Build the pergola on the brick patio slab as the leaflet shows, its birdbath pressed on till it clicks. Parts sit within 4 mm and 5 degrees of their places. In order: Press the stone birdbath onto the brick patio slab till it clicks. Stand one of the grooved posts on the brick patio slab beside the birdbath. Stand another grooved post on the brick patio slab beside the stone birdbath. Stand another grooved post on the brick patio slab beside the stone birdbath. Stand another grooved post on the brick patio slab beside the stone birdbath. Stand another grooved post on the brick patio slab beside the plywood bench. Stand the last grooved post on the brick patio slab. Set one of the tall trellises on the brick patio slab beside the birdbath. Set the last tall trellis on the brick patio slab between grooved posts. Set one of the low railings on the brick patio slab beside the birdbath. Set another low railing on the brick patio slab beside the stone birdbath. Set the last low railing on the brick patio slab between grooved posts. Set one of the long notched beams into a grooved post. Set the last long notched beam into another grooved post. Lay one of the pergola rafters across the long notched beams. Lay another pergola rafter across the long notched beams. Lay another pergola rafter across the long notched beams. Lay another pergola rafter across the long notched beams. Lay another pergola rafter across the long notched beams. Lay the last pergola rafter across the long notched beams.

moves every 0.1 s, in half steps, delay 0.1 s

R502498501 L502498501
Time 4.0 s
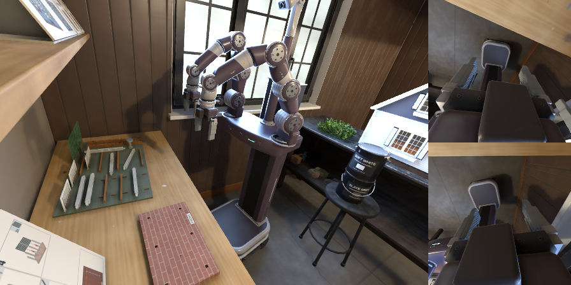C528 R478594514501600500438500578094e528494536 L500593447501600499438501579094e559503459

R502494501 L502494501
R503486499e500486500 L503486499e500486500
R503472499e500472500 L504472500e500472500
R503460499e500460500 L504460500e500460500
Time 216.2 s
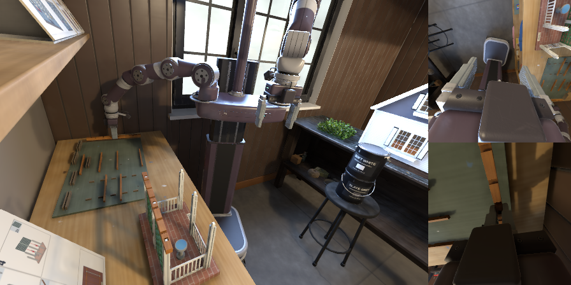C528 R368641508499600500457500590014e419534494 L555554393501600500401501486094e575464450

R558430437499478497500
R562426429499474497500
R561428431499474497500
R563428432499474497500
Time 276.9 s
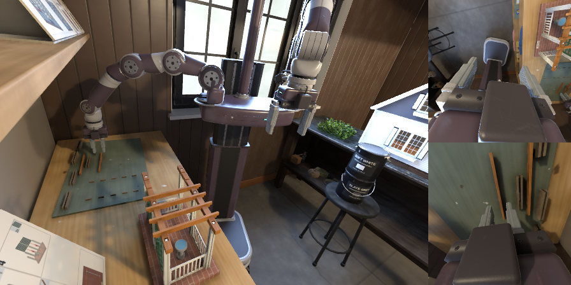C528 R373636456500600500408500460029e423529459 L561554382501600500401501486094e581464439

R503538499
R504548497
R501546498
R503540499
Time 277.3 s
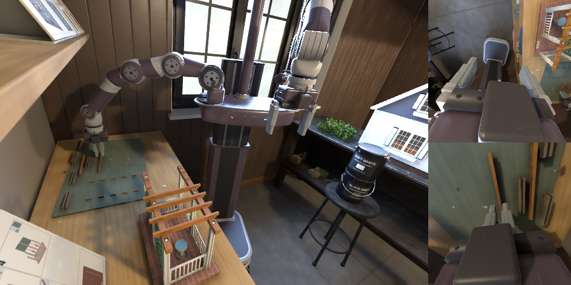C528 R373642456501600500408500460014e423535459 L561554382501600500401501486094e581464439

R502534501
R502518501
R502506501
hold
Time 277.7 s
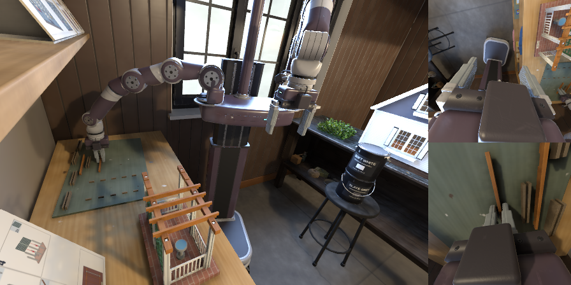C528 R373650456501600500408501460014e423543459 L561554382501600500401501486094e581464439

R502498501499500502486
hold
hold
hold
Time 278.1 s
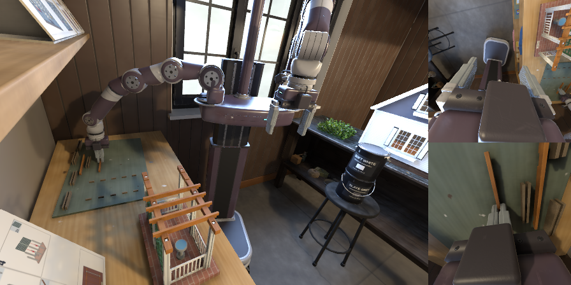C528 R373650456500600500408500460005e423543459 L561554382501600500401501486094e581464439

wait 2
R504472500
R505446498500498500500
R518428486500490500500
R537426473501480498500
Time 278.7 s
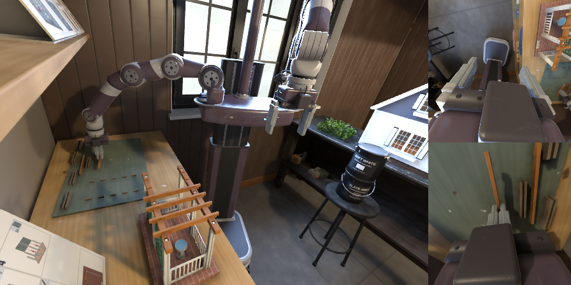C528 R374643455499600500409499459005e423537459 L561554382501600500401501486094e581464439

R551422457501472498500
R559416448501466498500
R565412446499462497500
R565412446500462496500
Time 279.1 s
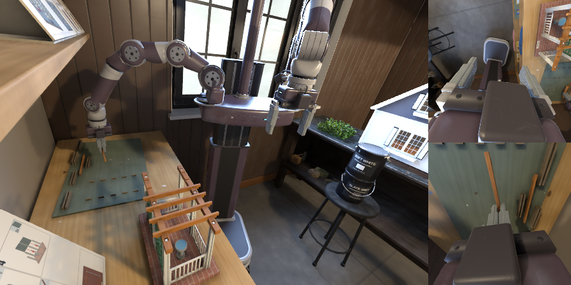C528 R384627446498600500419499441005e426516454 L561554382501600500401501486094e581464439

R564412448500464496500
R565414446501462498500
R566416445499462497500
R571424443499462497500
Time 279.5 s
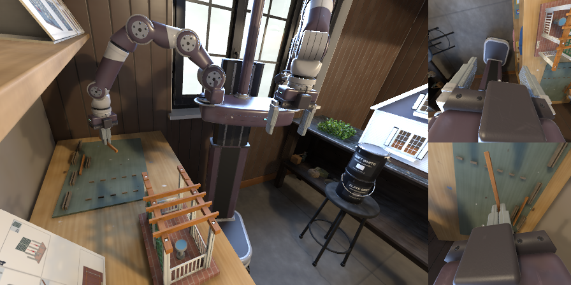C528 R398607434499600500441500420005e438493445 L561554382501600500401501486094e581464439

R576436436499460497500
R583450431501458498500
R588468424501460498500
R591482423499460497500
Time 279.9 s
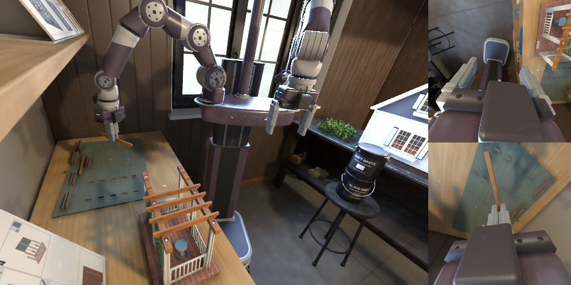C528 R412597422499600501462500407005e448483440 L561554382501600500401501486094e581464439

R594492422499462497500
R592496421499462497500
R592498421499462497500
R591498423499462497500
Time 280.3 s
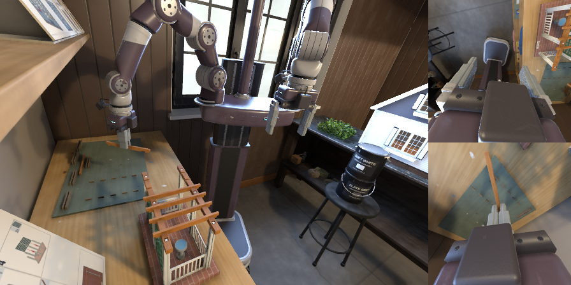C528 R430596406500600501489501401005e459479431 L561554382501600500401501486094e581464439

R593498424498462499500
R593498424498462499500
R593498424499464497500
R593498424499464497500
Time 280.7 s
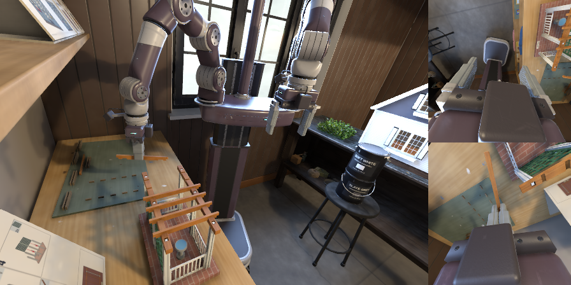C528 R449596390499600501515501401005e469479421 L561554382501600500401501486094e581464439

R593498424499462497500
R589498427499464497500
R575498438496470498500
R557498454496478498500
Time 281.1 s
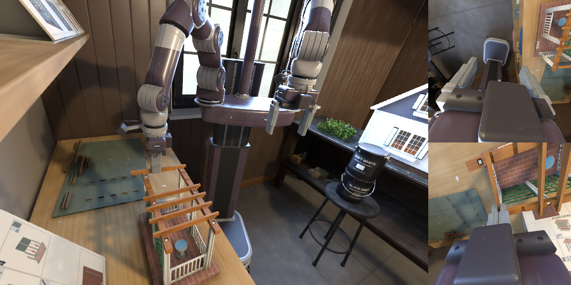C528 R467596375500600502540502408005e480481412 L561554382501600500401501486094e581464439

R531496477498488499500
R512496493
hold
hold
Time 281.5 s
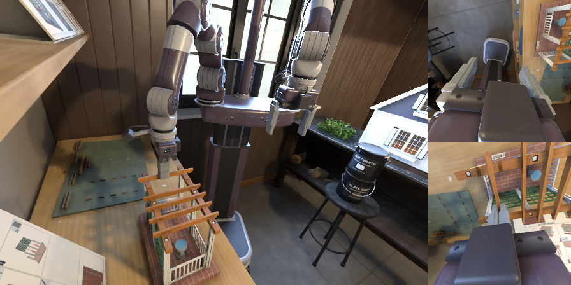C528 R472596370500600501546501411005e484482409 L561554382501600500401501486094e581464439

hold
R502498501500498500500
R503506504
R502522505498500499500
R502524505496500498510
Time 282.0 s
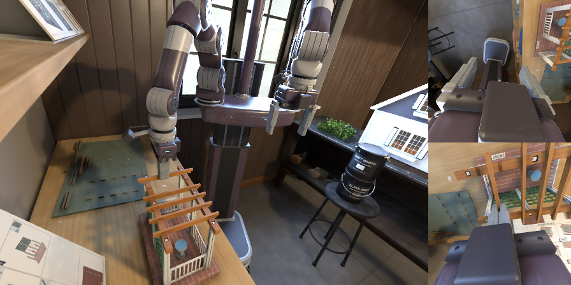C528 R472596370500600501547501412005e484482409 L561554382501600500401501486094e581464439

R502514505498500499507
hold
hold
R504500500
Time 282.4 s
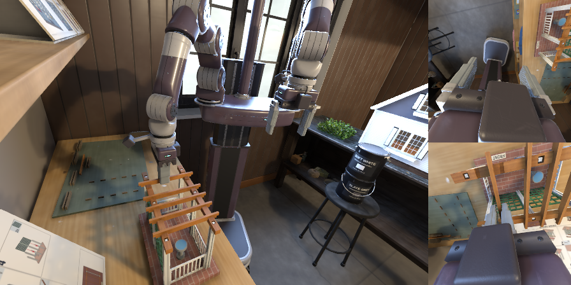C528 R472600371501600500547500412012e483484408 L561554382501600500401501486094e581464439

R507508499
R510510498
R512506499
R514500498
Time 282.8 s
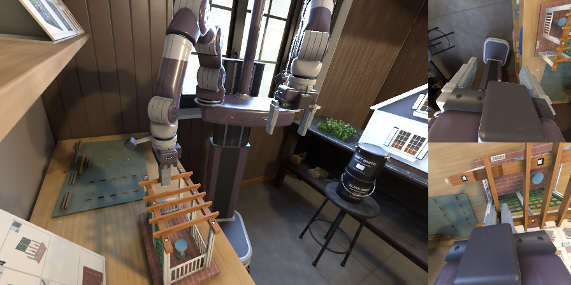C528 R473602370501600500547500412012e484485407 L561554382501600500401501486094e581464439

R516498499
R516496499
R516498499
R514498498
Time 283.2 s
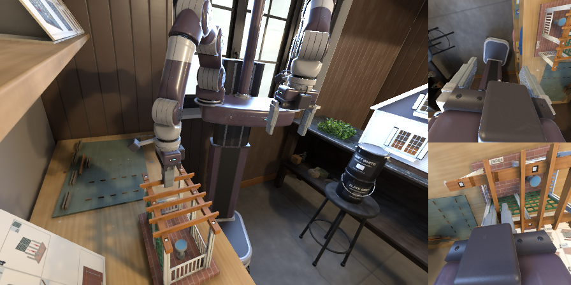C528 R476602370501600500547500412012e485485406 L561554382501600500401501486094e581464439

R511498494
R509498495
R508498497
R504496502
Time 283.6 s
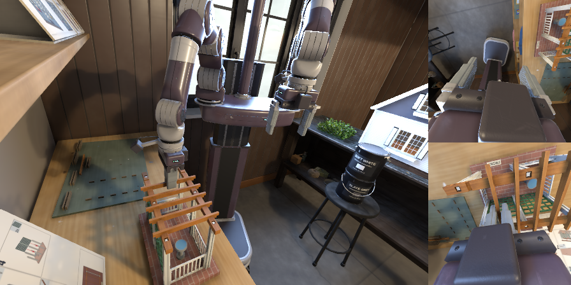C528 R478602368501600500547500412012e487486406 L561554382501600500401501486094e581464439

R499492506
R491482509
R486466511
R476458522502500501500
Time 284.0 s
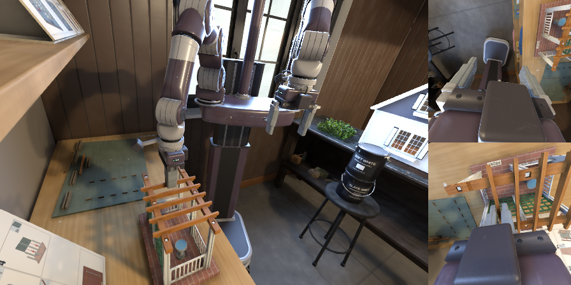C528 R478601369501600500547500412012e487485406 L561554382501600500401501486094e581464439

R466456544
R464462554
R468468549
R478478534
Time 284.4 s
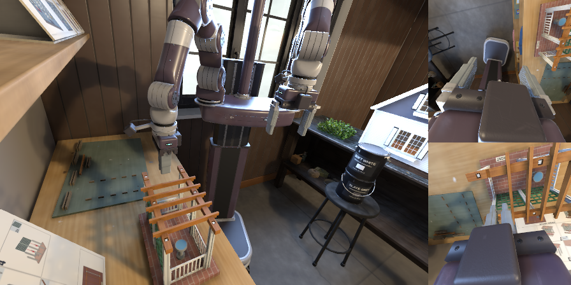C528 R470592377501600500547500412012e483476416 L561554382501600500401501486094e581464439

R491490515
hold
hold
R503498504
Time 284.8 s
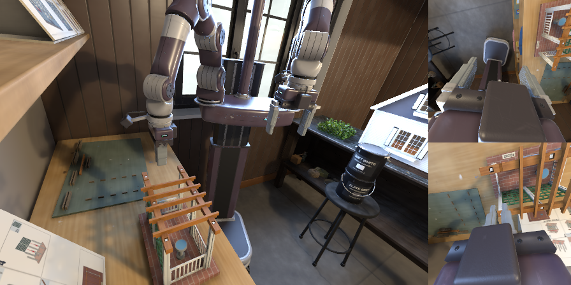C528 R468590379501600501547500412012e483475417 L561554382501600500401501486094e581464439

B497499500
B486495500
B471489500
B458485500
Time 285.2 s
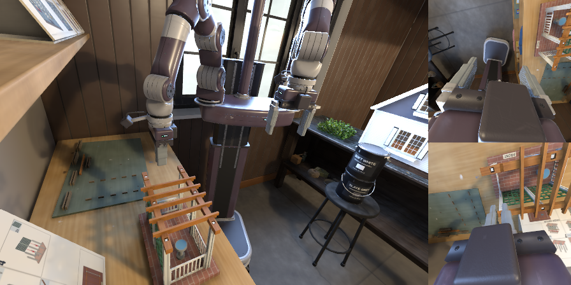C528 R467590382500600502547501412012e480475423 L560554384500600501401501486094e578464445

B449482500
B446481500
B448481501
B457484501
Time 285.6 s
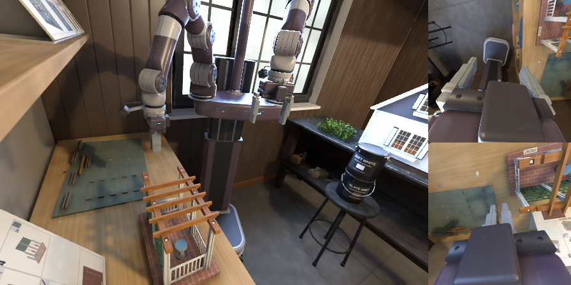C528 R457589401501600501547500412012e472475438 L550553403501600500401501486094e570464461

B471489500
B486495500
hold
hold
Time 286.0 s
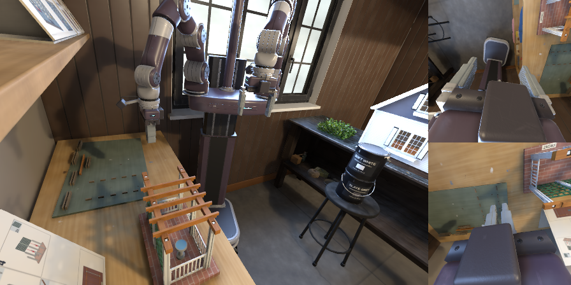C528 R450590413501600500547500412012e466475450 L543553416501600500401501486094e564464472

hold
hold
hold
hold
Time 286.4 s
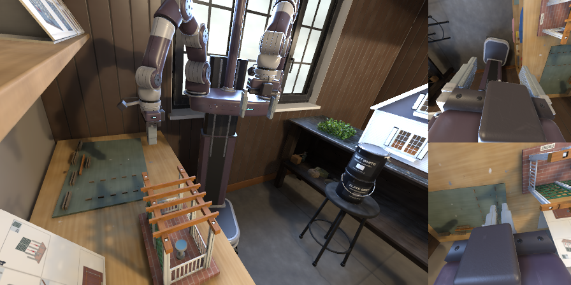C528 R452590411500600501547501412012e466475450 L544554414501600500401501486094e564464472

hold
hold
hold
R501506503e500508500 L503506504e500508500
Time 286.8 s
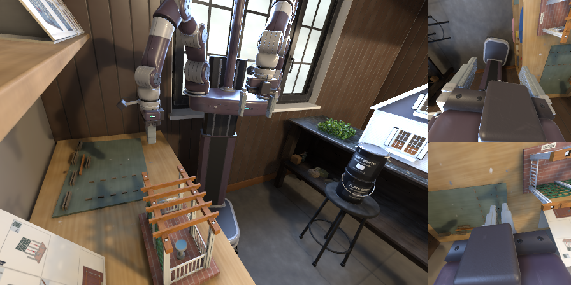C528 R451590412500600501547501412012e466475450 L544554414501600500401501486094e564464472

R500520504e500524500 L500520504e500524500
R502538505e500540500 L500538504e500540500
R503550504e499550497 L501550503e499548497
R502552501e498552495 L504554502e500548496
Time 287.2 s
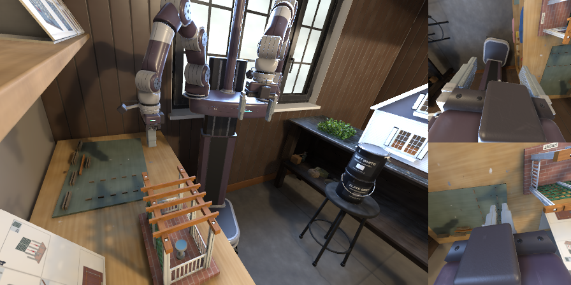C528 R451595412501600501547501412012e466480449 L544558415501600500401501486094e564468472

R502548501e498548495 L504550502e499546497
R502542501e499544497 L501544503e500544500
R501536503e501542503 L500536504e499542502
R502524505e503534508 L503524504e502538505
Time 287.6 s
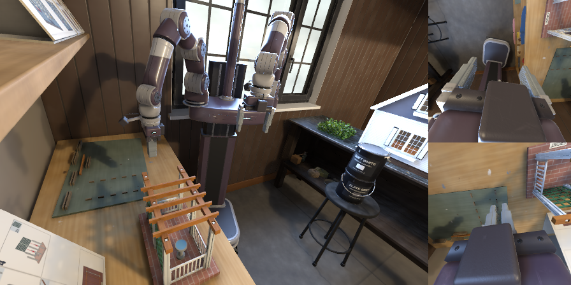C528 R451605412500600501547501412012e465490449 L544569414501600500401501486094e564478471

R503510504 L503510504
hold
hold
R501500503
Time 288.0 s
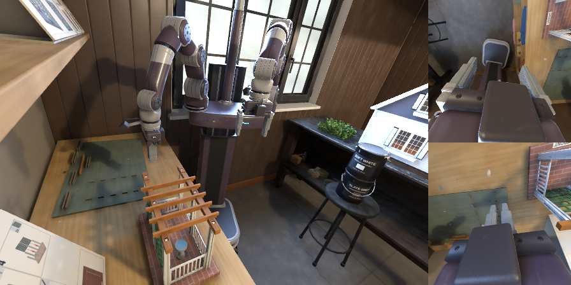C528 R451609412500600501547501412012e466494450 L544572415501600500401501486094e564483472

hold
R497500507500504500504
R482506516498514499500
R462514529496526500506
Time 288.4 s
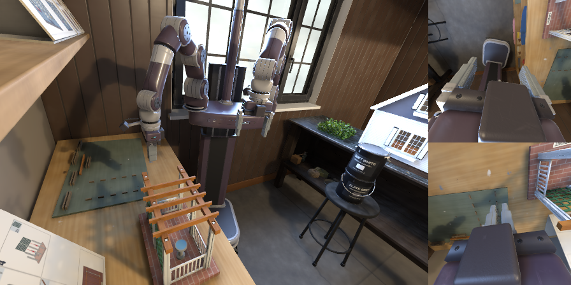C528 R451609412501600501546501411016e465494450 L544573415501600500401501486094e564483472

R439522545494540499500
R424528555492550498507
R414532561492558498500
R410532564493560501500
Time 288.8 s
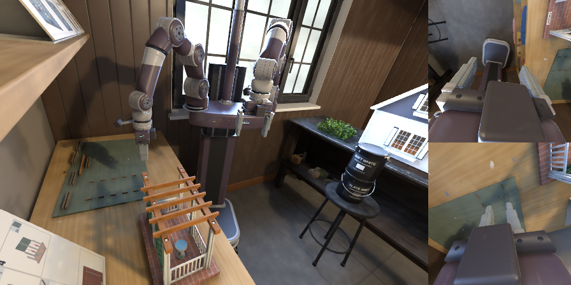C528 R437614422502600496516496401029e454497454 L544573415501600500401501486094e564483472

R410532564493560501500
R411532562492558503500
R410532564494560504500
R410532566493560506500
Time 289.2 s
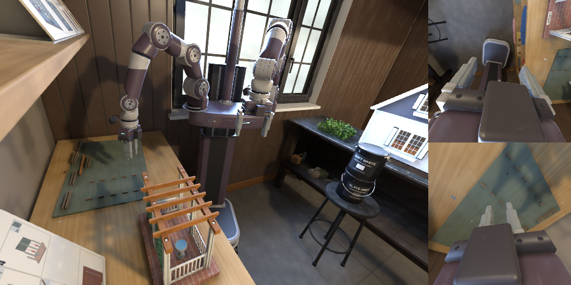C528 R418622434499600490474490404029e441502461 L544573415501600500401501486094e564483472

R408532565493560506500
R410532566495560506500
R410532566495560506500
R408532565494560508500
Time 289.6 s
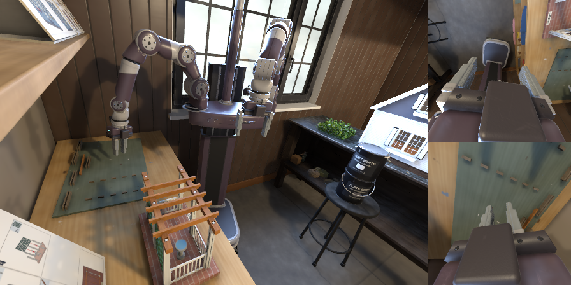C528 R402628445493599488440486421029e432507467 L544573415501600500401501486094e564483472

R408530561497556507500
R406526546497548505500
R403518514502534501500
R399508484504520495500
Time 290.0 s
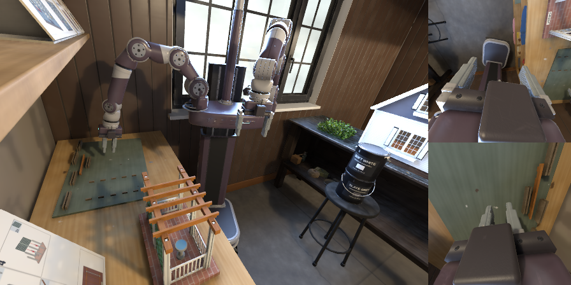C528 R382634457485598489415481450029e422516474 L544573415501600500401501486094e564483472

R402502465510508487500
R411498459512502484500
R428496464512500484500
R452496475509500486500
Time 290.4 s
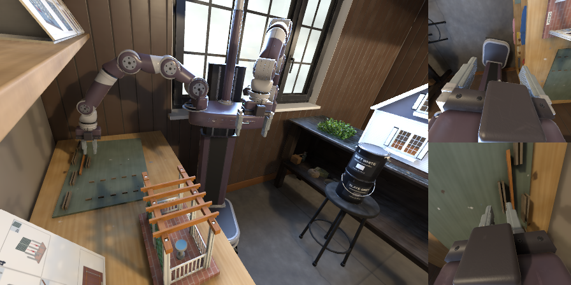C528 R362636451493600496410492458029e413529470 L544573415501600500401501486094e564483472

R479496488503500493500
R495496496501500498500
hold
hold
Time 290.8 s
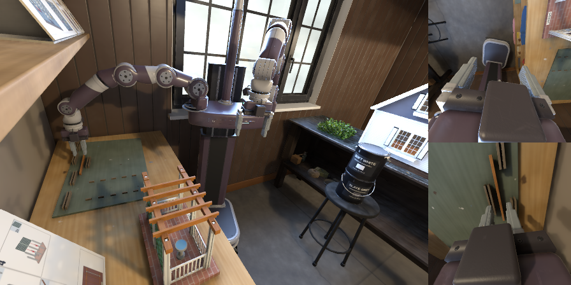C528 R356636447501600500410501457029e410540468 L544573415501600500401501486094e564483472

R501516503499500502483
R501534503
R501544503
R501544503
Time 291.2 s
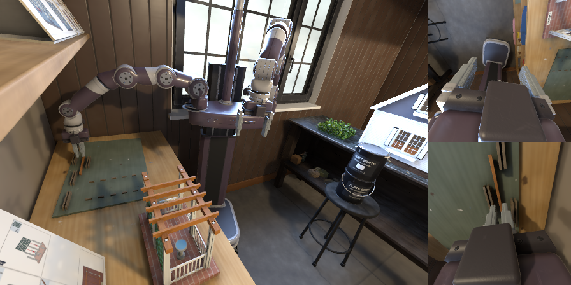C528 R356641447500600500410500457012e410545468 L544573415501600500401501486094e564483472

R501542503
R501536503
R502520501
R504506502
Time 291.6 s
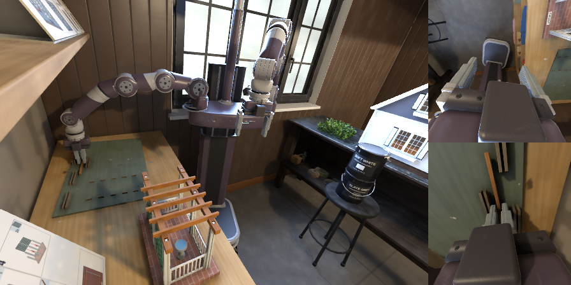C528 R355649448500600500410500457012e409552468 L544573415501600500401501486094e564483472

hold
R503498504500500500488
hold
hold
